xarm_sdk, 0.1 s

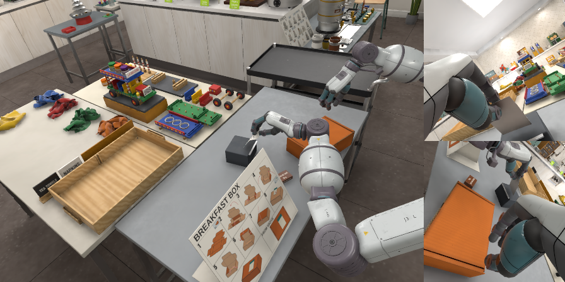R 780 53 176, 13 1 -99, 10 99 2, 24, tips 21 36 153, 30 80 154, 6 81 154. L 824 432 176, 60 41 -69, -57 -39 -72, 0, tips 22 -49 152, 29 -64 154, 5 -65 154. Base. Camera 29 1009 959, 70 -31 -64, -49 -87 -11
right.set_servo_cartesian([780.3, 52.7, 176.2, 178.6, 7.4, 174.2])
right.set_gripper_position(173)
right.move_thumb(21.1, 35.8, 152.9)
right.move_index(29.8, 80.1, 154.3)
right.move_middle(5.7, 80.6, 154.2)
left.set_servo_cartesian([824.4, 432.4, 176.3, -133.6, 0.0, -55.4])
left.set_gripper_position(0)
left.move_thumb(21.9, -49.2, 151.5)
left.move_index(29.4, -64.1, 154.0)
left.move_middle(5.4, -65.3, 153.6)
base.move(0.0, 0.0, 0.0)

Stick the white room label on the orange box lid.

right.set_servo_cartesian([780.0, 52.5, 176.5, 178.5, 7.4, 174.2])
right.set_gripper_position(177)
right.move_thumb(20.9, 35.8, 152.9)
right.move_index(29.3, 80.3, 154.4)
right.move_middle(5.7, 80.4, 154.3)
left.set_servo_cartesian([813.2, 394.7, 186.3, -131.6, -1.8, -58.7])
left.set_gripper_position(4)
left.move_thumb(22.8, -59.8, 147.3)
left.move_index(29.1, -54.8, 150.3)
left.move_middle(5.8, -61.4, 151.9)
base.move(0.1, 0.0, 0.0)
